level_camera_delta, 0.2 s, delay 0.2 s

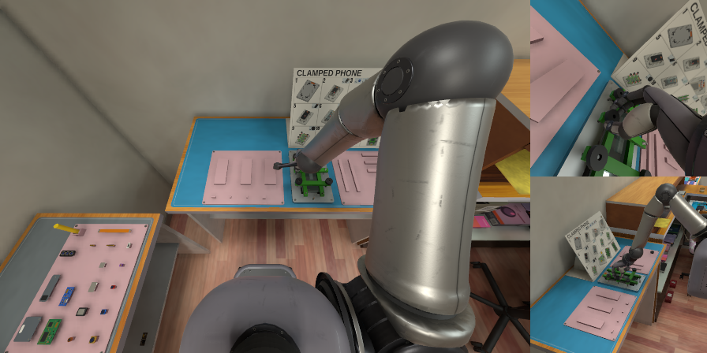R 121 545 367, 0 100 -1, 18 1 98, 18, tips 13 24 105, 20 54 105, 5 55 105, -8 36 47. Base. Head 0 59. Camera 603, 0 86 51, 100 0 0

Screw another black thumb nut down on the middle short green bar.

R500499500501444499506t498496500i500503500m500504500r500499501 B500500500
